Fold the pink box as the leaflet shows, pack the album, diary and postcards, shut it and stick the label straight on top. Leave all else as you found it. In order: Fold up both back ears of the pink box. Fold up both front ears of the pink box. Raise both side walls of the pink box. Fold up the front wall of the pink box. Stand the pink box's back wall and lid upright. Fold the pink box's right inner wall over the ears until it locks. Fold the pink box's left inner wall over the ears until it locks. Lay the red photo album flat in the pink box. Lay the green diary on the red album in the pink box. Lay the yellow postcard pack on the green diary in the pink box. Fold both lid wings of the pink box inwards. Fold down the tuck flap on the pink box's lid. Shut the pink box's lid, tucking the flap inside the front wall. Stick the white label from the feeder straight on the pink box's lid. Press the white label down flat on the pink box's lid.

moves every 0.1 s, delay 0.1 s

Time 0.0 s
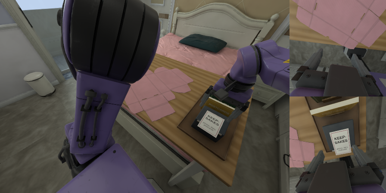C545 R571582314500600500570500428094e583525231 L473570368500600500570500428094e491506286 E546545

hold
R500498500 L500498500
R500494500e500495500 L500494500e500495500
R500488500e500488500 L500488500e500488500
R500482500e500481500 L500482500e500481500
R500476499e500476500 L500476499e500476500
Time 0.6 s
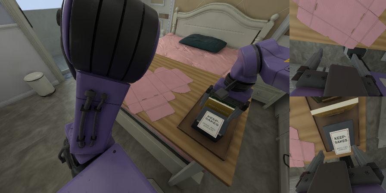C545 R571581314500600500570500428094e583524231 L473570368500600500570500428094e491505286 E546545

R500470499e499473500 L500470499e499473499
R500467500e499471500 L500467500e499472499
R500467500e499471500 L500467500e499471500
R499470500e499471500 L500470500e499471500
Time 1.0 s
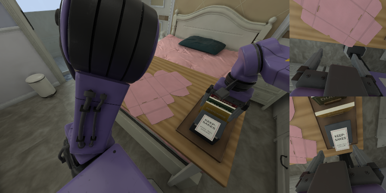C545 R571580314500600500570500428094e583524231 L473569368500600501569500428094e491506286 E546545

R500472500e500472500 L500472500e500472500
R500472500e500472500 L500472500e500472500
R500472500e500472500 L500472500e500472500
R500473500e500472500 L500473500e500472500
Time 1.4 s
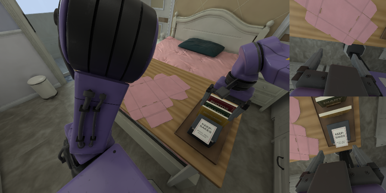C545 R571580314500600500570500428094e583523231 L473568368500600500570500428094e490505286 E546545

R500473500e500472500 L500472499e500472500
R500472500e500472500 L500472499e500472500
R500472500e500472500 L500472500e500472500
R500472499e500472500 L500472500e500472500
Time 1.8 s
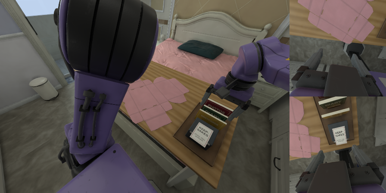C545 R571580314500600500570500428094e583523231 L473568368500600500570500428094e490505286 E546545

R500473499e500473500 L500473500e500473500
R500473500e500473500 L500474500e500473500
R500473500e500473500 L500474500e500473500
R500473500e500473500 L500473500e500473500
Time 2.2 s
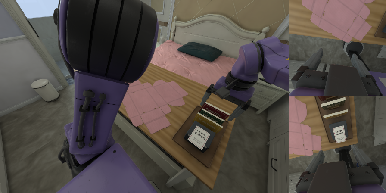C545 R571580314500600500570500428094e583523231 L473569368500600500570500428094e490505286 E546545

R500474500e501473500 L500473500e500473500
R500474500e501473500 L500474500e501473500
R500477500e502474500 L500476500e502473501
R500481500e502477500 L500481499e502476501
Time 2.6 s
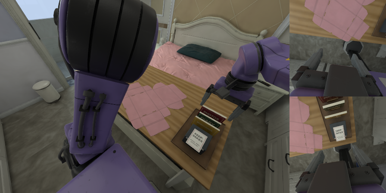C545 R571580314500600500570500428094e583523231 L473569368500600500570500428094e491505286 E546545

R500488500e501484500 L500488500e501484500
L500494500
hold
hold
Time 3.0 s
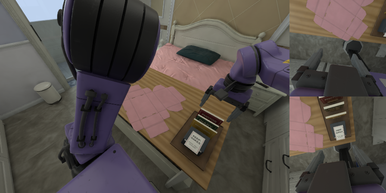C545 R571582314500600500570500428094e583525231 L473570368500600500570500428094e491506286 E546545

hold
E501500
E516505
E544514
E580525
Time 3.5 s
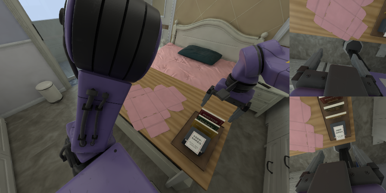C546 R578581308500600500563500422094e583524224 L485570370500600500563500422094e496506287 E551546

E608533
E621537
E615535
E591528
